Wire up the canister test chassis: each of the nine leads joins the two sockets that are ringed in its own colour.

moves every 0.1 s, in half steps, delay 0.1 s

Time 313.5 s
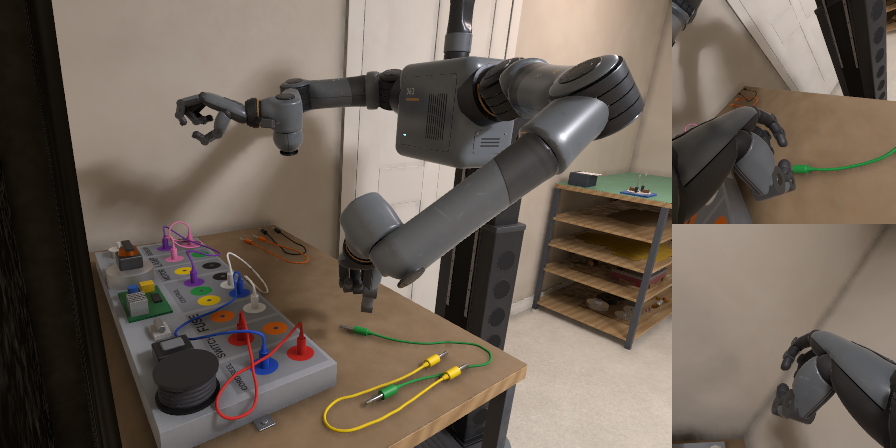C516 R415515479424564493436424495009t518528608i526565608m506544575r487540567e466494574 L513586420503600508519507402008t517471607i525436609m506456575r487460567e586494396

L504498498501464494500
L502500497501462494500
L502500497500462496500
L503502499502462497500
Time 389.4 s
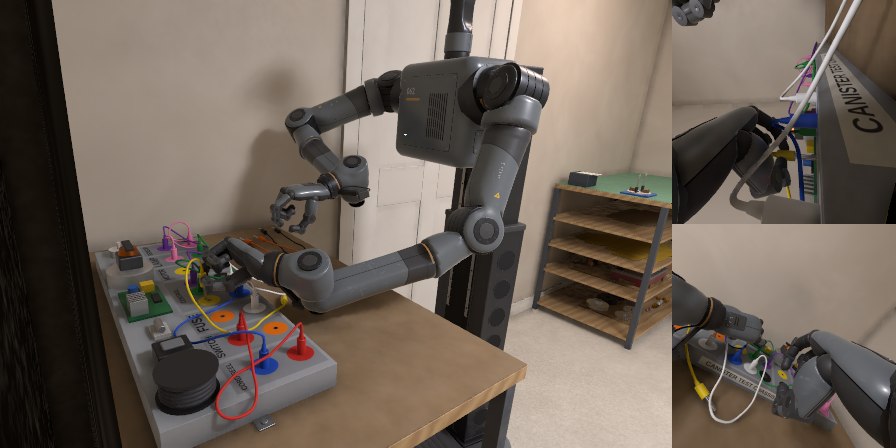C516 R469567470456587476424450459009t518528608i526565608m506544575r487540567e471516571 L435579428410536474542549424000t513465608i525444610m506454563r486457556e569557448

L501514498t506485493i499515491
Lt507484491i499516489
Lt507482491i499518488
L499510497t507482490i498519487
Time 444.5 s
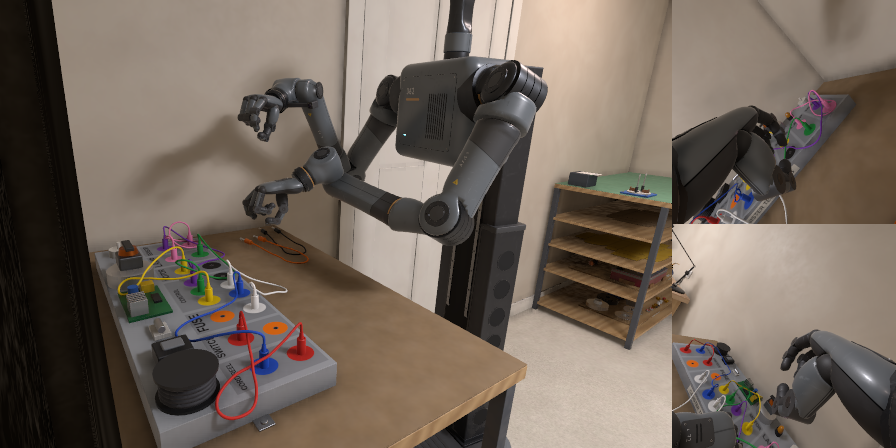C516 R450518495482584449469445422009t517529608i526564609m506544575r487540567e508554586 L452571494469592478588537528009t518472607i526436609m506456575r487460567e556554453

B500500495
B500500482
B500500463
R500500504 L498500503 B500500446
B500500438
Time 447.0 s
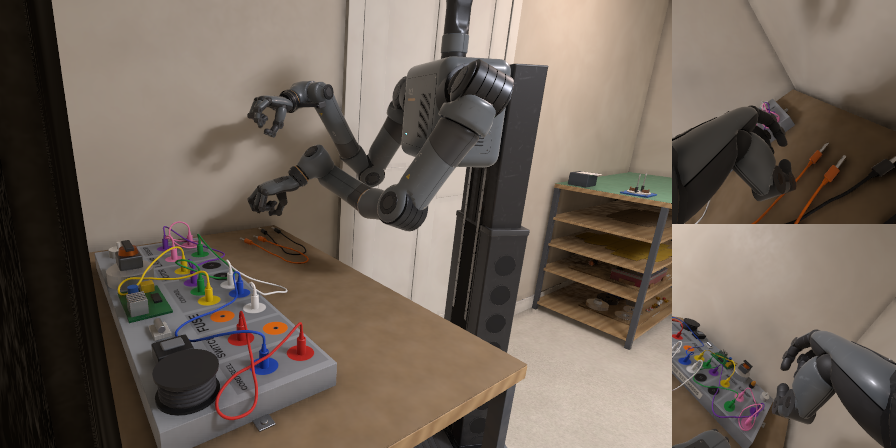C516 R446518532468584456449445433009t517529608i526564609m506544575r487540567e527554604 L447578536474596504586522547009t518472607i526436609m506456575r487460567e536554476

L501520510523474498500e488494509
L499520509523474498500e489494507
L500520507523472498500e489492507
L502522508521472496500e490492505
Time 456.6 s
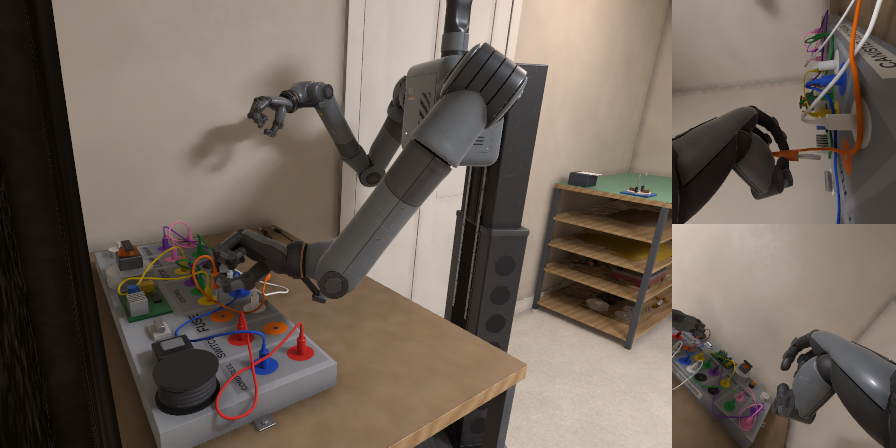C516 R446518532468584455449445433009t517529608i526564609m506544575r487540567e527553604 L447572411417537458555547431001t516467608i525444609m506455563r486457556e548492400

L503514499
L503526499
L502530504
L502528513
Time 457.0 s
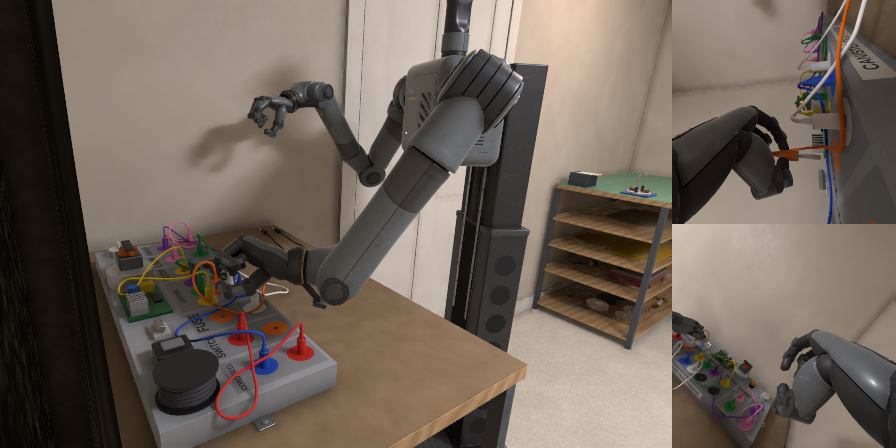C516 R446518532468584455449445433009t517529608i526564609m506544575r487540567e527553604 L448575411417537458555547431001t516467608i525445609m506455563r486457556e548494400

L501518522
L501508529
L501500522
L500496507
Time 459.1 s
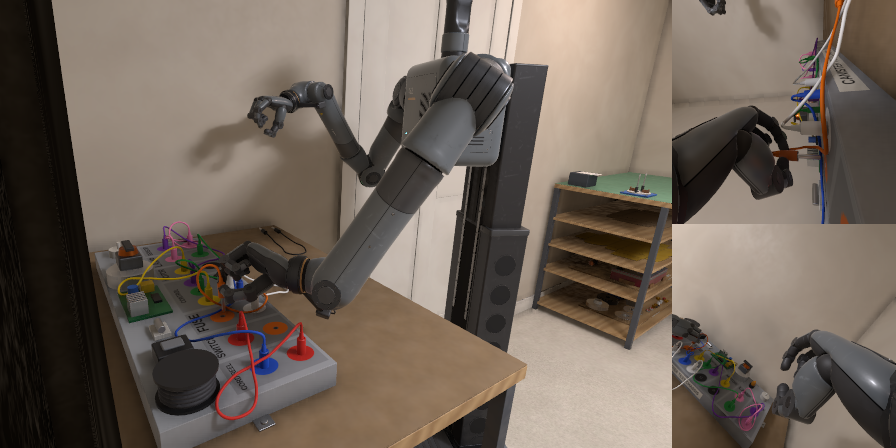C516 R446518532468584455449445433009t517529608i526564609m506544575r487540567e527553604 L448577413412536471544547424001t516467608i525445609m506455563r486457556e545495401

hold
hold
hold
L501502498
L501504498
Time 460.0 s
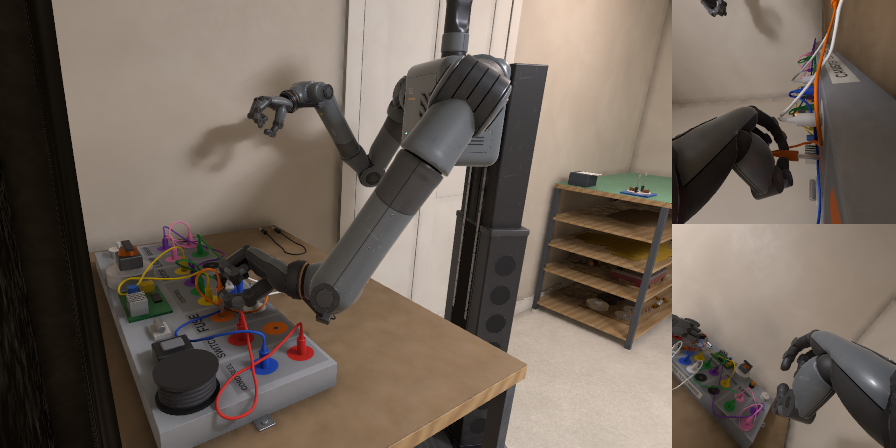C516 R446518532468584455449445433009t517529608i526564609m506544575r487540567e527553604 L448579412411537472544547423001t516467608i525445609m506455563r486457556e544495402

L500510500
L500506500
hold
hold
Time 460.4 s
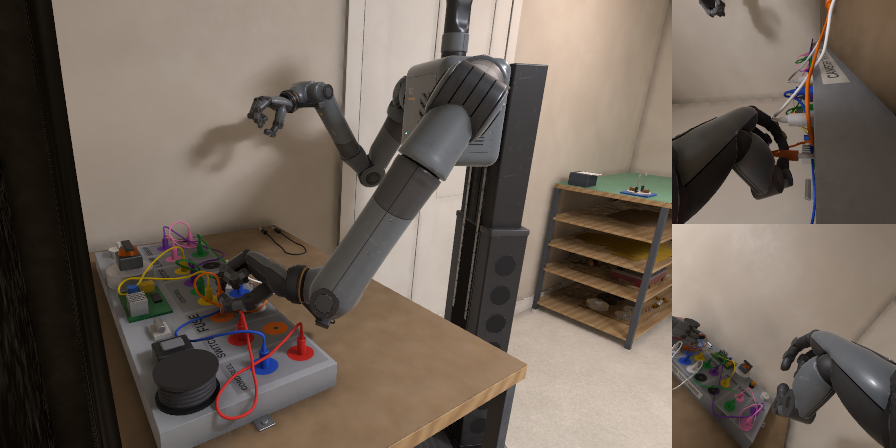C516 R446518532468584455449445433009t517529608i526564609m506544575r487540567e527553604 L448581412411536472544547423001t516467608i525445609m506455563r486457556e544497402

hold
L502500501498500499500
L502504501
L502508501498500499500
L502514501499500497500
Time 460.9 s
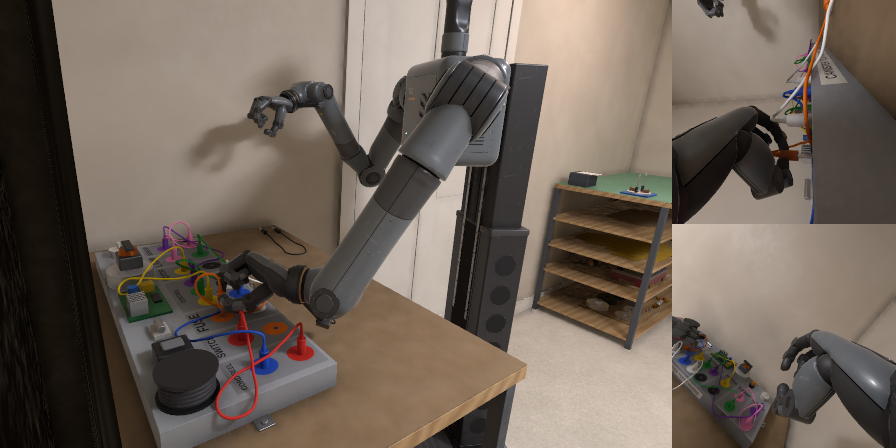C516 R446518532468584455449445433009t517529608i526564609m506544575r487540567e527553604 L448581412411537471544546423001t516467608i525445609m506455563r486457556e544497402

L500514500505500489500
L500514500511498479500t503490495i499510494m500500501
L498510499512498472500t503488494i499511493
L498508499512498472500t504486493i499513492
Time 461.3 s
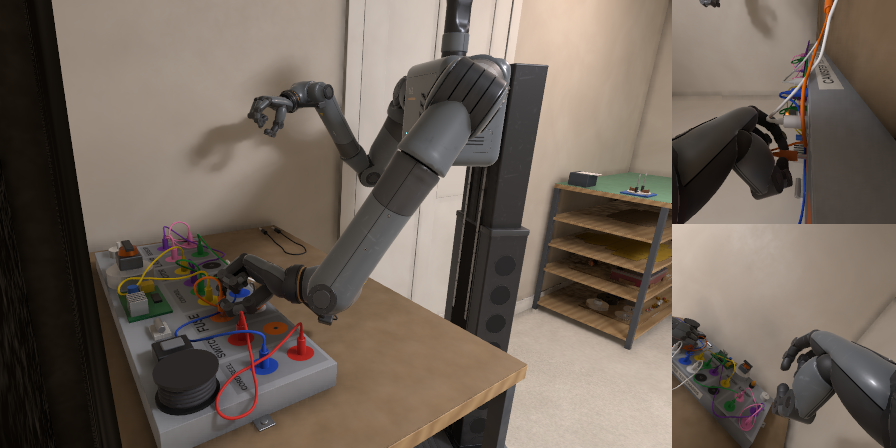C516 R446518532468584455449445433009t517529608i526564609m506544575r487540567e527553604 L448584412416547472549545425000t515467607i525445608m506455563r486457556e543496402

L501514498509498482500t505484492i499514491
L503524499t506482491i499516490
L503536499t506482491
L503544499i499517489
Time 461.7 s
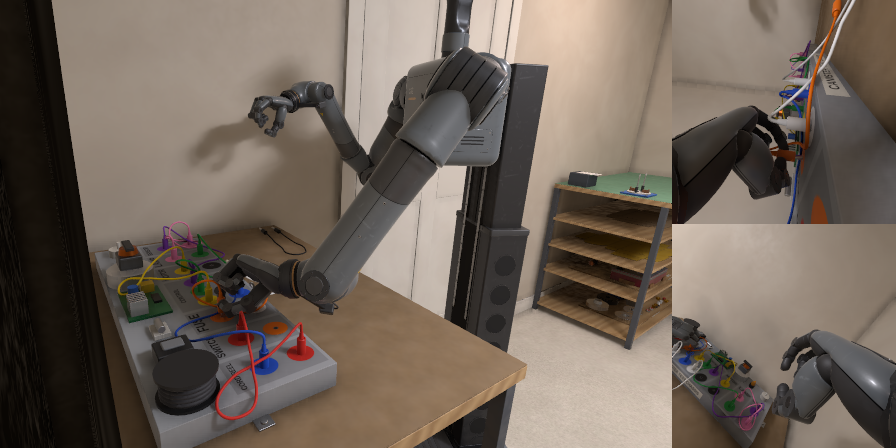C516 R446518532468584455449445433009t517529608i526564609m506544575r487540567e527553604 L448586413421556474554543428000t512465606i525445608m506455564r486457556e543493402

L501550498
L501546498
L503546499
hold
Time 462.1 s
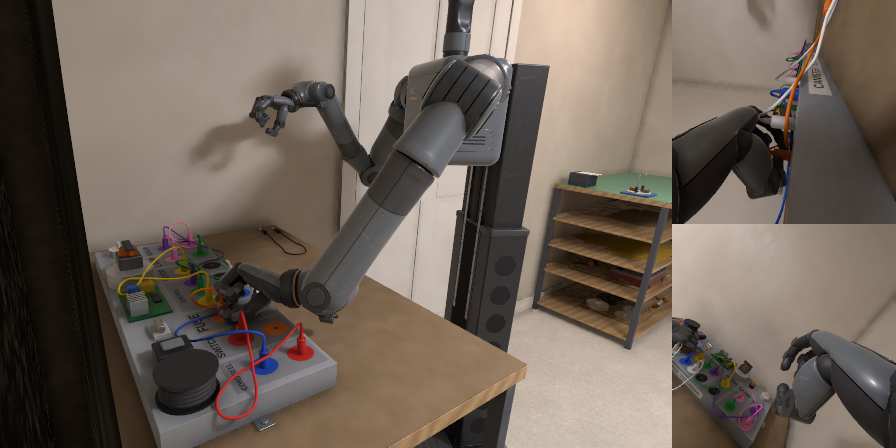C516 R447518533468583455450445434009t517529608i526564609m506544575r487540567e527553604 L448589413421555474554544428000t510463604i525445608m506455564r486456557e541497403

L502524497
L502508497e498488499
L501504498
L501502498
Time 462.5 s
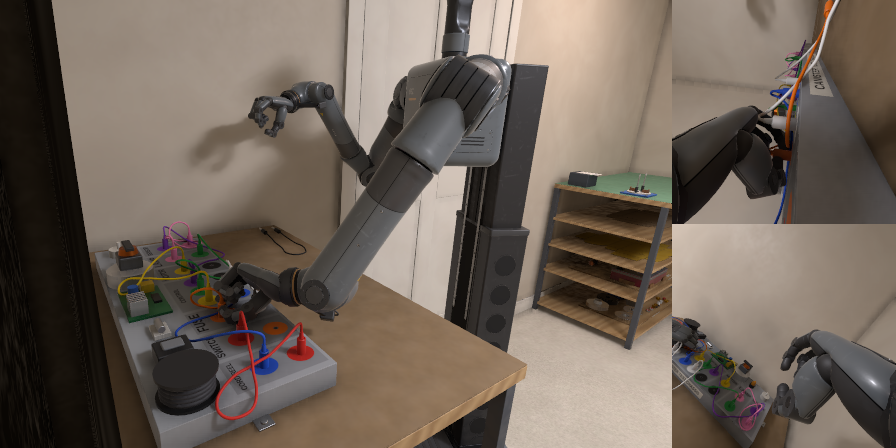C516 R446519532468584455449445433009t517529608i526564609m506544575r487540567e527554604 L449589413422557474555543428000t510463605i525445609m506455564r486457556e541496403

hold
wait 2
R499502497
hold
L499498497
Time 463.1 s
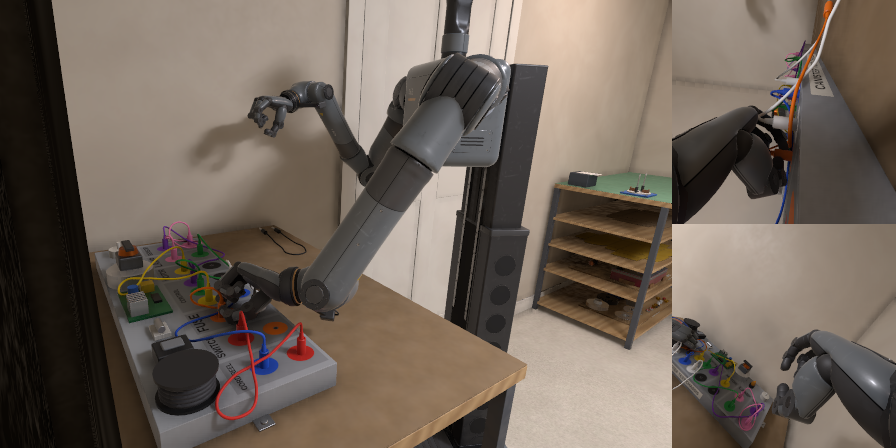C516 R446518532468584455449445433009t517529608i526564609m506544575r487540567e527554604 L449589413422557474555543428000t510463605i525445609m506455564r486457556e541495403

L499494497
L499494497
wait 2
L501494498t509486493i499516489r500501501
L500494500t507494498i499507495m500501505r500502504
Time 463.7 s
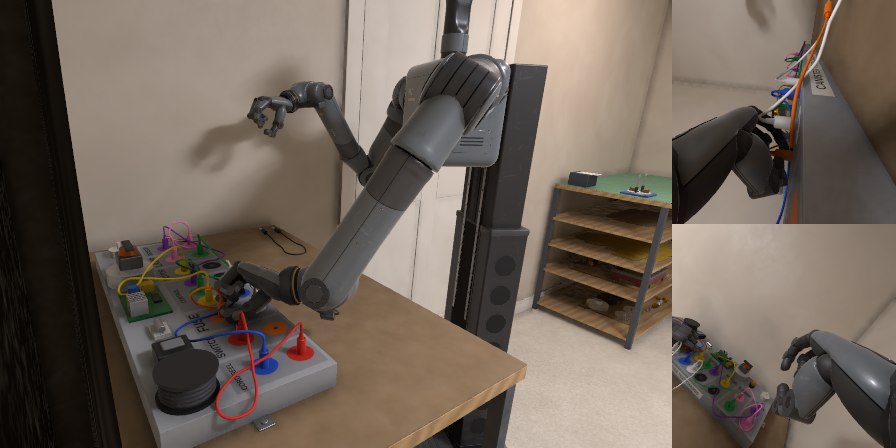C516 R446518532468584455449445433009t517529608i526564609m506544575r487540567e527554604 L449589413422557474555542428000t511463606i525445609m506455564r486457556e542495403

Lt505504501i501495498m500500506r500501507
R502498501 Lt504508502i501491499m500502508r500502509
Lt505508502i501491500m500501508r500502508
Lt504506501i501493501m500500505r500501507
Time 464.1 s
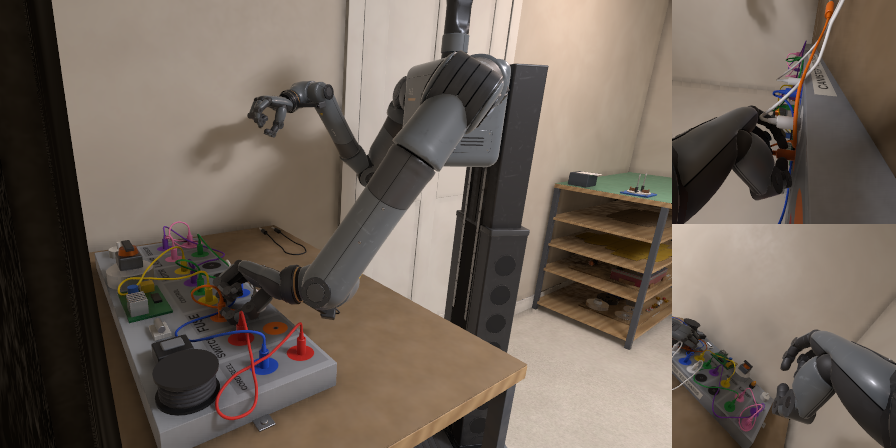C516 R446518532468584455449445433009t517529608i526564609m506544575r487540567e527554604 L449588412422557474555542428002t514467607i525440608m506456570r487459563e542494402

Lt502502500i500498501m500499503r500500503
Li500501500m500499502r500499500
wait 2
L507492504t501500500m500499502r500500499
L520476510
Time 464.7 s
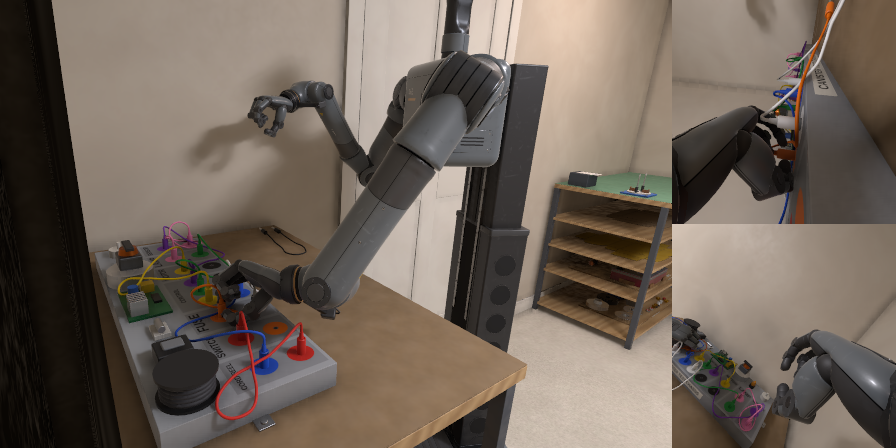C516 R446518532468584455449445433009t517529608i526564609m506544575r487540567e527554604 L449588412422557474555542428009t517472608i526436609m506456574r487459567e542494402

L529458513504498498500m500500501
R502500501 L534448517511494493500m500500499
L532442517517488487500
L526442516522484483500t499500500
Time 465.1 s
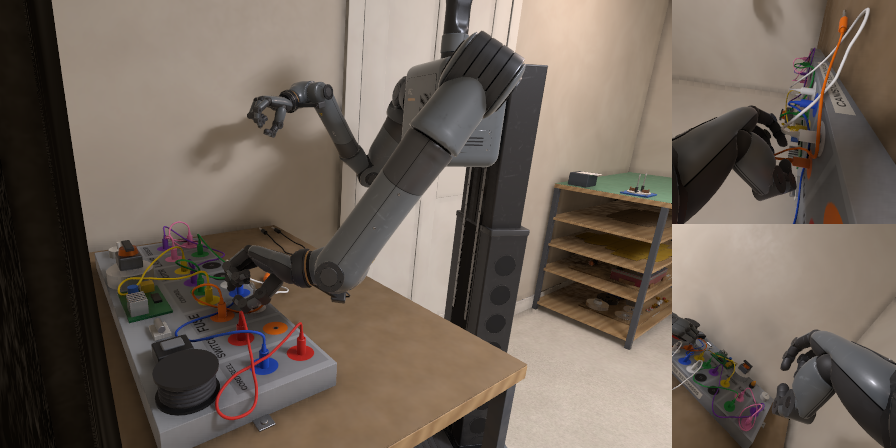C516 R446518532468584455449445433009t517529608i526564609m506544575r487540567e527554604 L454580415424559475557544431009t518472608i526436609m506456576r487459567e549487400

L515442518526482481500
L506442520529482480500
L503448530529482480500
L499460544528482482500
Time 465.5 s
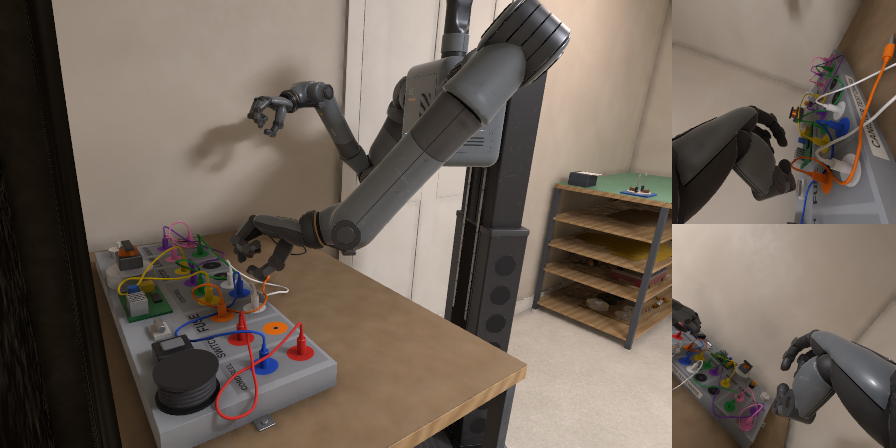C516 R446518532468584455449445433009t517529608i526564609m506544575r487540567e527554604 L459569419436574477572546447009t517471608i526436609m506456575r487459567e560477399

L497476555528482482500
L497490559528480482500
L496500561526480481500e480498502
L496508561527482479500e470498503
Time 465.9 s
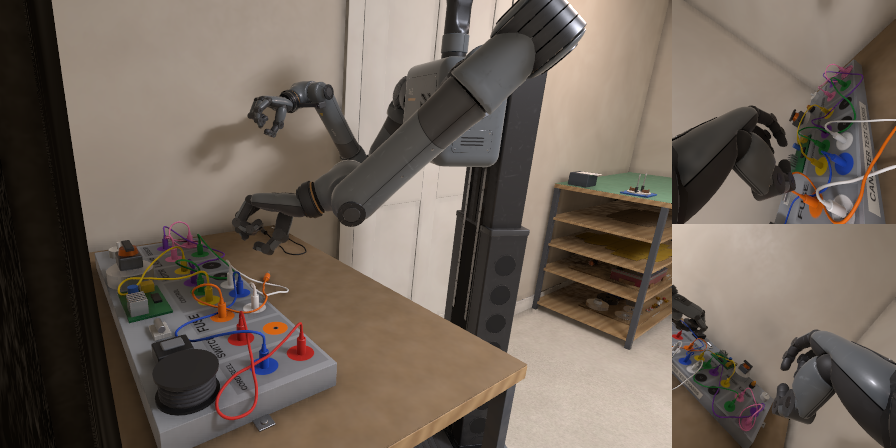C516 R446518532468584455449445433009t517529608i526564609m506544575r487540567e527554604 L459563428449584485583544465009t517471608i526436609m506456575r487459567e563475399

L496510561529482480500e465500504
L498514560528480482500e462502505
L499518558526480481500e455502508
L499522558527480479500
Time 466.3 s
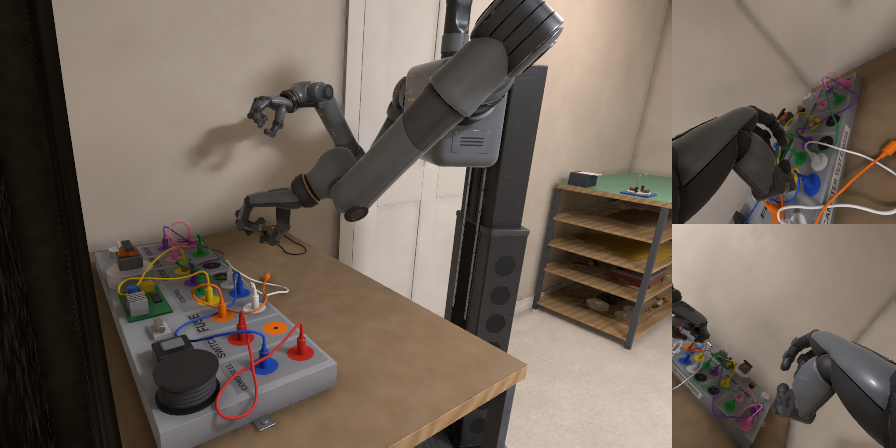C516 R446518532468584455449445433009t517529608i526564609m506544575r487540567e527554604 L459565443465594498593534488009t517471608i526436609m506456575r487459567e556475400

L498526557527480479500
L498534553526480481500
L498538546528482482500
L499546539529482480500
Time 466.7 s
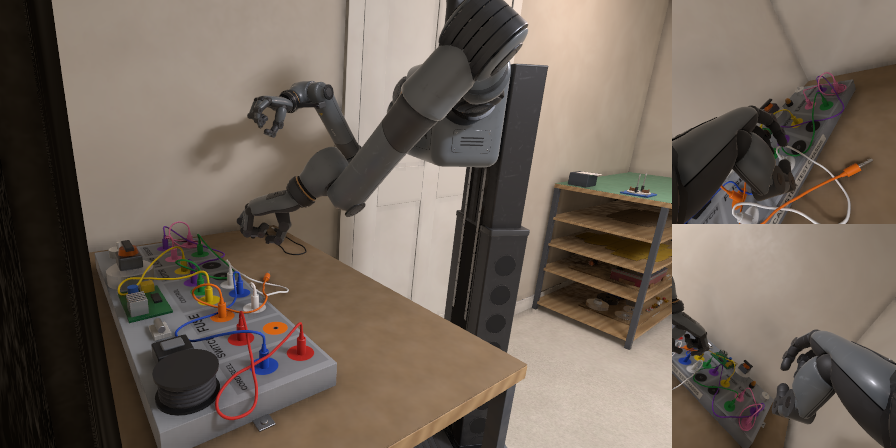C516 R446518532468584456449445433009t517529608i526564609m506544575r487540567e527554604 L459571456480597513598520507009t517471608i526436609m506456575r487459567e545476402

L500550535529480480500
L500554531526480481500e461526514
L500556523525482482500
L499558521525484482500
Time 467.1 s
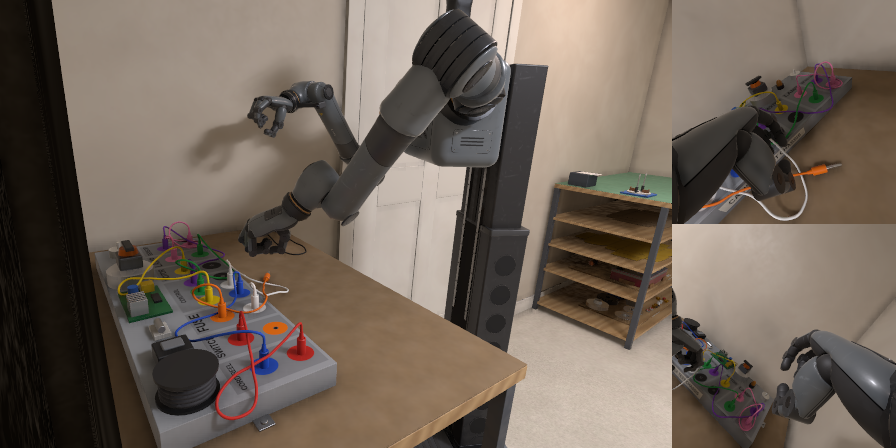C516 R446518532468584456449445433009t517529608i526564609m506544575r487540567e527554604 L460582464491595531597502523009t517471608i526436609m506456575r487459567e537482404

L502548515517488487500
L502530508509494494500
L502512504
hold
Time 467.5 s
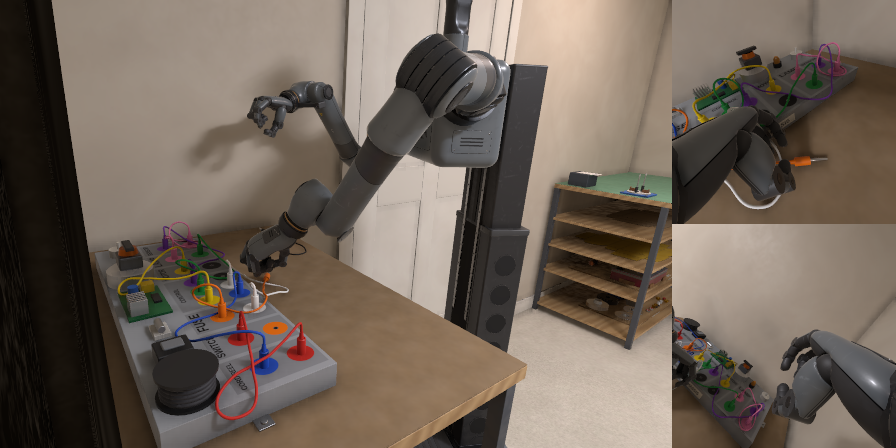C516 R446518532468584456449445433009t517529608i526564609m506544575r487540567e526554604 L460592468497590543594488531009t517471608i526436609m506456575r487459567e533489406

hold
hold
hold
hold
Le507506497
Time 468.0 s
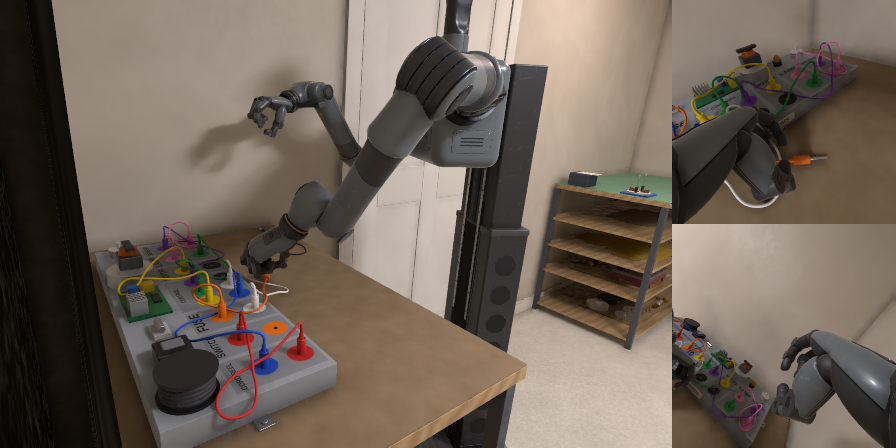C516 R446518532468584455449445433009t517529608i526564609m506544575r487540567e526554604 L460592468497590543594489531009t517471608i526436609m506456575r487459567e533490406

Le520520491
Le528536489
L499500497e536542487
Le534542490
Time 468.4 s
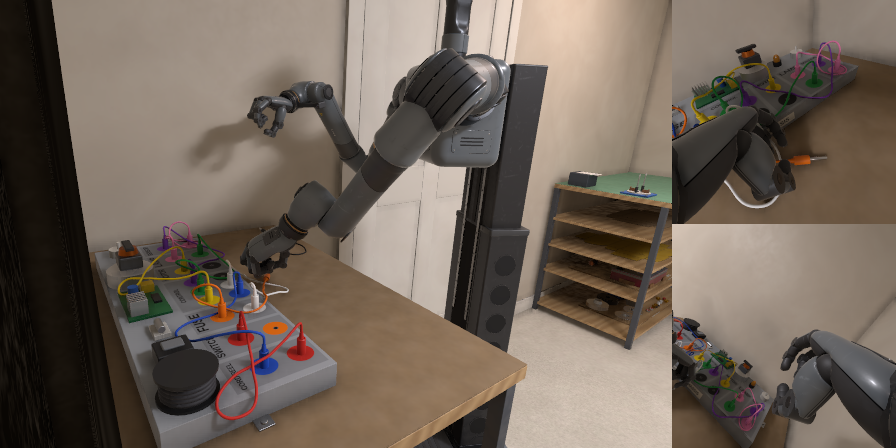C516 R446518532468584455449445433009t517529608i526564609m506544575r487540567e527554604 L460592469497590543594488531009t517471608i526436609m506456575r487459567e537494405

Le533540492
L500500500499498502500e534544495
Le534548498
Le535548500
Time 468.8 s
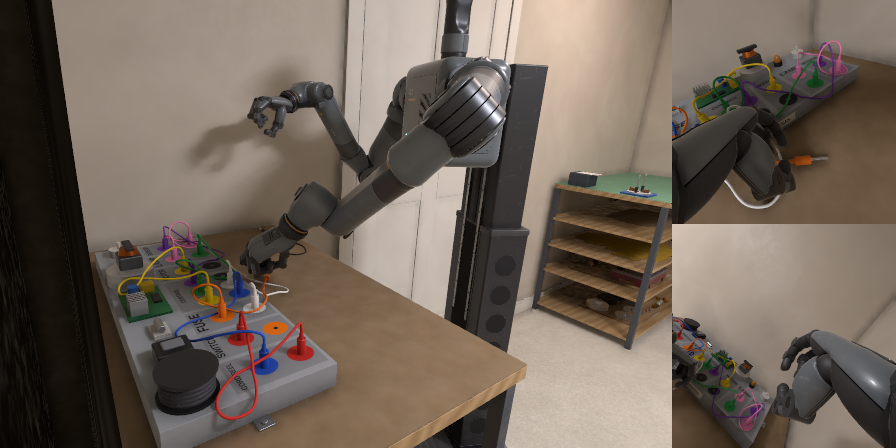C516 R446518532468584455449445433009t517529608i526564609m506544575r487540567e527554604 L460592468497591542594489532009t517471608i526436609m506456575r487459567e544502403

L500500500500500500500e536550503
Le536552506
Le539556510
L500500500e538558514
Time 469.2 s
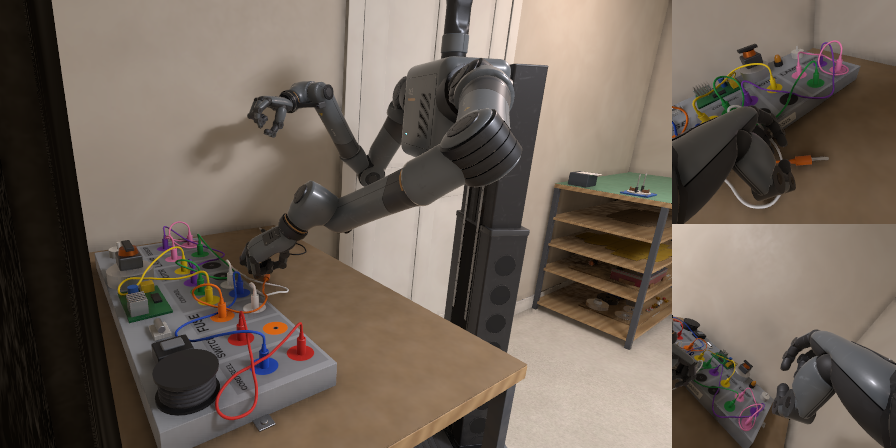C516 R446518532468584455449445433009t517529608i526564609m506544575r487540567e527554604 L460592468497590542594489531009t517471608i526436609m506456575r487459567e551513403

L501500498e538558519
Le527540514
hold
hold
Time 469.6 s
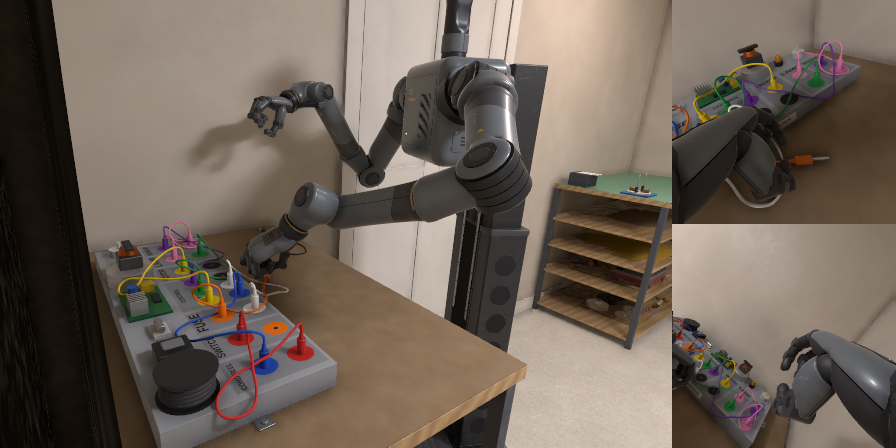C516 R446518532468584455449445433009t517529608i526564609m506544575r487540567e527554604 L460592468497590543594489531009t517471608i526436609m506456575r487459567e559524406

hold
L497512512500498500500
L498524522500496500500
L498530522500496500500
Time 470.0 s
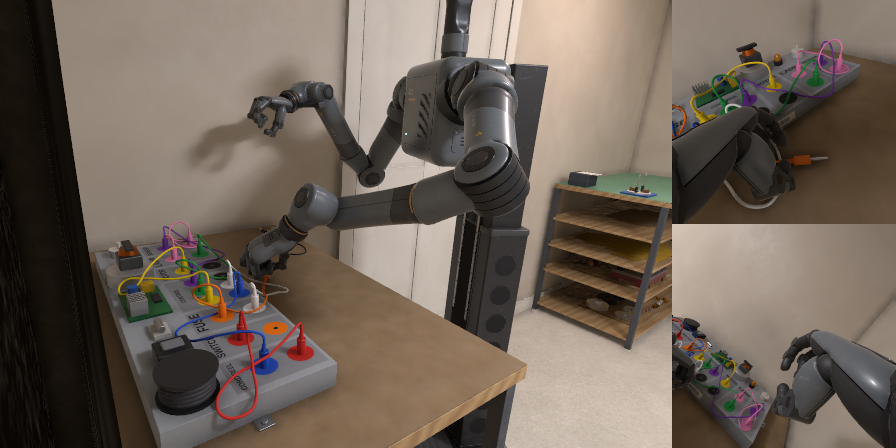C516 R446518532468584455449445433009t517529608i526564609m506544575r487540567e527554604 L460594470496590543594489532009t517471608i526436609m506456575r487459567e559525407

L497528517500496500500
L498526511
L501524506500498500500
L501520503
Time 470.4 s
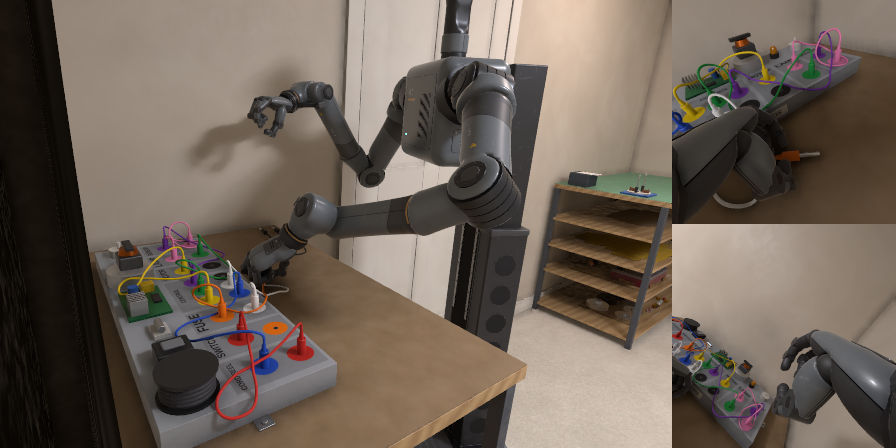C516 R446518532468584455449445433009t517529608i526564609m506544575r487540567e527554604 L459600473495590542593489534009t517471608i526436609m506456575r487459567e558531411

L500516500
L500510500m500501500
hold
hold
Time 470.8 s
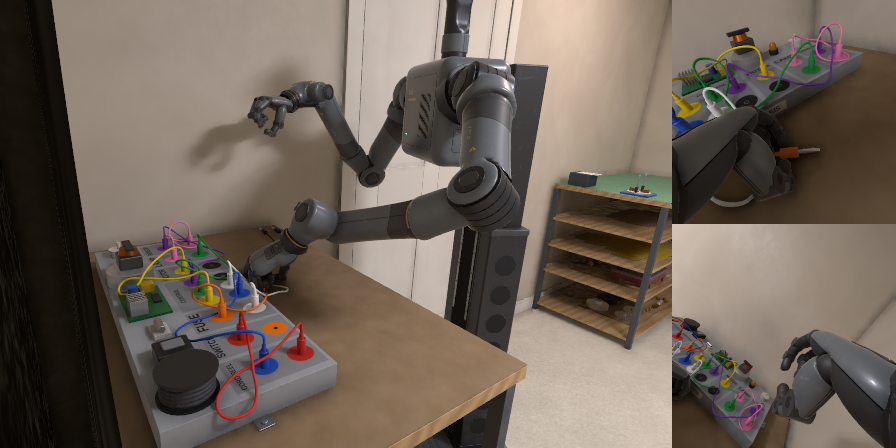C516 R446518532468584455449445433009t517529608i526564609m506544575r487540567e527554604 L459602473495590542593489535009t517472607i526436609m506456575r487459567e558533412

hold
Lt500496500i499504500
hold
Li499504500
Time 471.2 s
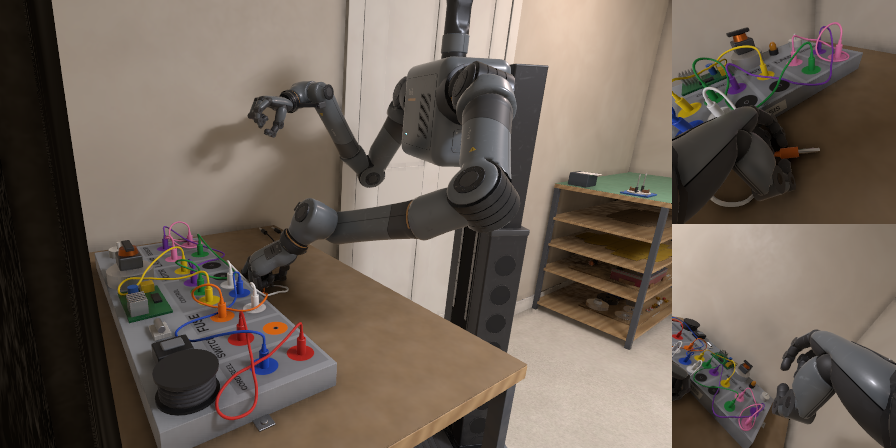C516 R446518532468584455449445433009t517529608i526564609m506544575r487540567e527554604 L459602473495590542593489535006t517470607i525438608m506457575r487459567e558533412

Li500504500
Lt500498501i500504501
Lt500501501i500502501
Lt501495498i500506497m500500499r500500499
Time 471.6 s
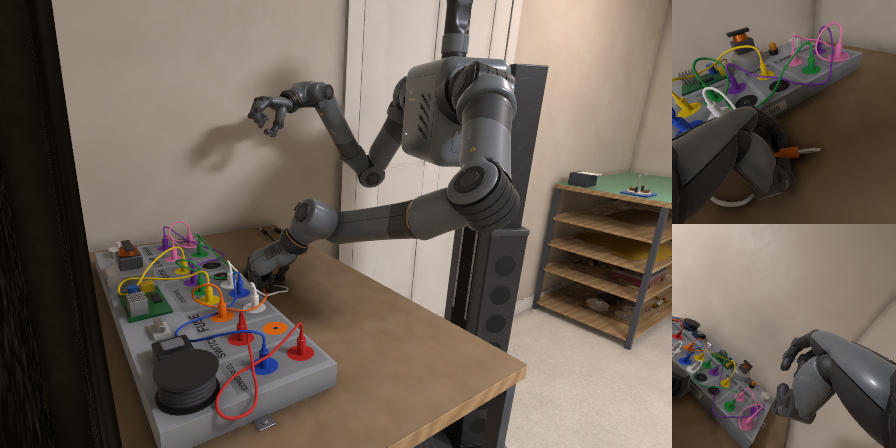C516 R446518532468584455449445433009t517529608i526564609m506544575r487540567e527554604 L459602473495590542593489535002t517468607i525442609m506457575r487459567e558533412

Lt502487494i499512492m500500497r500500497
Lt503482491i499517489
Lm500500497r500500497
Li499515491m500500497r500500497
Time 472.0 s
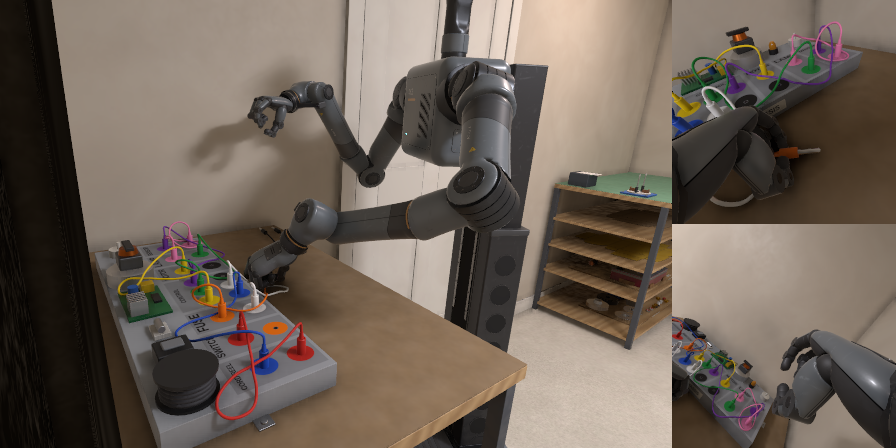C516 R446518532468584455449445433009t517529608i526564609m506544575r487540567e527554604 L460602474495590542593489535000t517466606i525444608m506456572r487459564e558533412

Lm500500497
Lm500500497r500500497
Li499515491m500500497
L499498497t503483493m500500497r500500497
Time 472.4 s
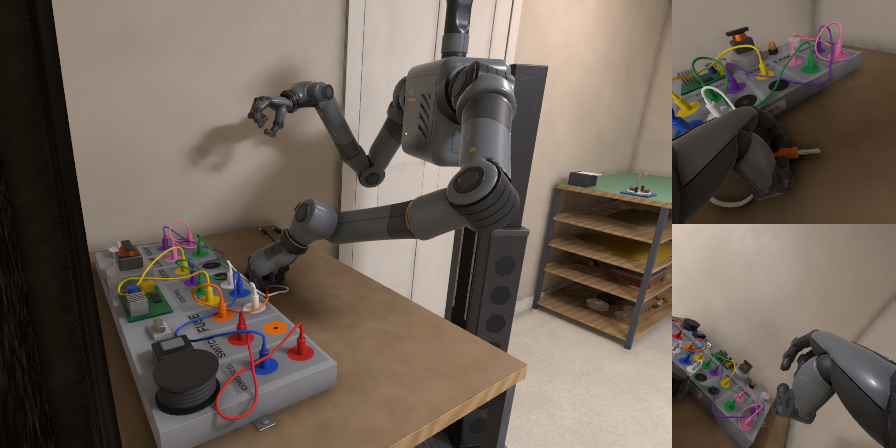C516 R446518532468584455449445433009t517529608i526564609m506544575r487540567e527554604 L460602474495590542593489535000t517466606i525444608m506456569r487459561e558533412

L499488497
L500474500t503485494i499514492m500500497r500499497
L500464500t503489495i499511494m500500497
L500464500t503493497i499508496r500499498
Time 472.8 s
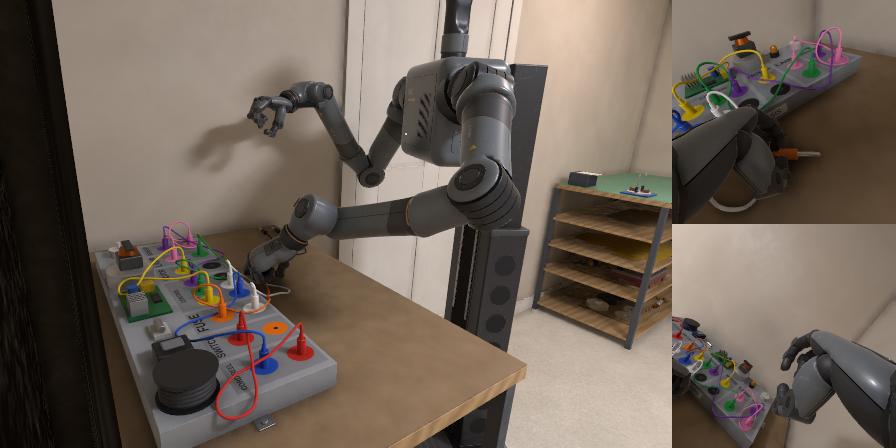C516 R446518532468584455449445433009t517529608i526564609m506544575r487540567e527554604 L460599473495590543593489535000t515466607i525444608m506456565r487459558e558532411

L500470500m500499498r500499499
L500480500t503492497r500499499
L500490500
hold
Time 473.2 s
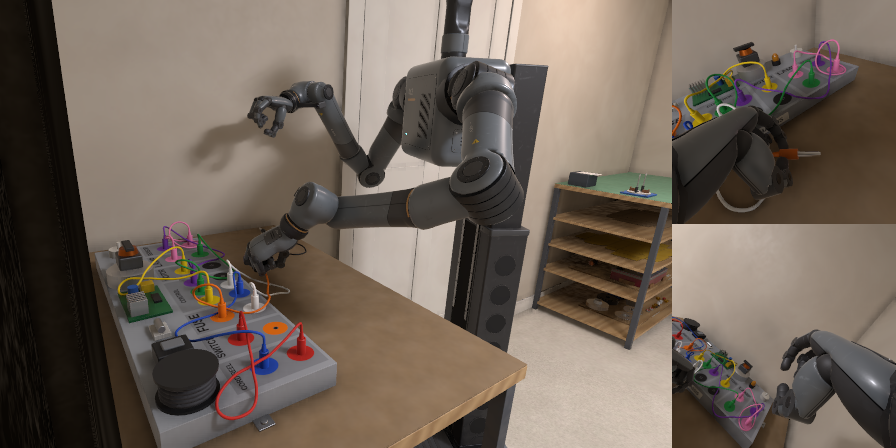C516 R446518532468584455449445433009t517529608i526564609m506544575r487540567e527554604 L460593473495590542593489535000t516467607i525444609m506455563r486457556e558529410

hold
L501480487495510511500e511480486
L502460473489520521500e525464475
L505450465486524527500e531458472
